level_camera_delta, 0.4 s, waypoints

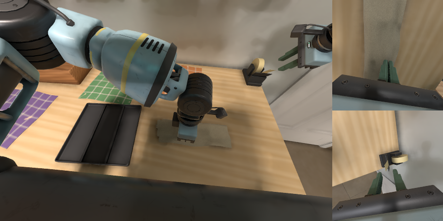R 450 266 407, 4 87 50, 10 -50 86, 30. L 65 397 171, 1 100 -1, -18 -1 -98, 2. Base. Head 5 55. Camera 431, 0 82 57, 100 0 0

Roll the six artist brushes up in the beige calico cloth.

R500500500 L500509500500500500504 B500500500
